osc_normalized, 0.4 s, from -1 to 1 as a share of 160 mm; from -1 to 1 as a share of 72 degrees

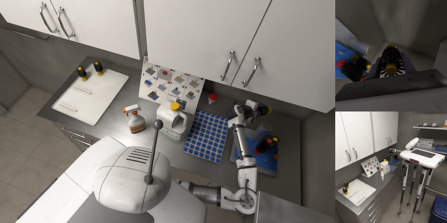R 838 -234 299, 76 -48 -44, 58 17 80, 50. Base. Camera 115 -118 1124, 45 28 -85, 57 -82 3

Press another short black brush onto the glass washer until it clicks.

[0.000, 0.000, 0.000, 0.000, 0.000, 0.000, 0.28, 0.018, -0.128, -0.014]
